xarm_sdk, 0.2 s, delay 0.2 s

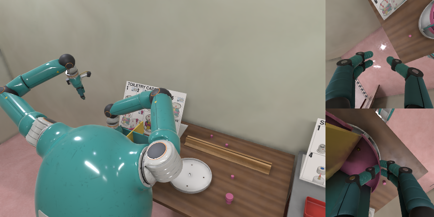R 334 172 862, -6 5 -100, -58 81 8, 0, tips 0 -7 144, 12 5 146, -12 6 146. L 438 401 1097, 32 12 -94, -64 -71 -31, 30, tips 0 24 146, 12 -23 147, -12 -23 147. Base. Camera -477 -457 1753, 77 33 -55, 37 -93 -3
right.set_servo_cartesian([334.3, 172.1, 862.4, 175.6, -1.2, -144.2])
right.set_gripper_position(0)
right.move_thumb(0.0, -6.7, 144.3)
right.move_index(11.5, 5.4, 146.3)
right.move_middle(-11.5, 5.8, 145.8)
left.set_servo_cartesian([438.1, 401.3, 1097.0, -162.0, -8.8, -45.0])
left.set_gripper_position(202)
left.move_thumb(0.0, 24.2, 145.5)
left.move_index(11.5, -22.8, 146.6)
left.move_middle(-11.5, -23.1, 146.7)
base.move(0.0, 0.0, 0.0)

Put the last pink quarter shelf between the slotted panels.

right.set_servo_cartesian([334.5, 172.2, 857.8, 175.6, -1.1, -144.2])
right.move_thumb(0.0, 18.4, 128.3)
right.move_index(11.5, -17.3, 134.2)
right.move_middle(-11.5, -15.0, 133.8)
left.set_gripper_position(205)
left.move_thumb(0.0, 24.3, 145.5)
left.move_index(11.5, -22.5, 146.5)
left.move_middle(-11.5, -23.4, 146.6)
base.move(0.0, -0.2, 0.0)
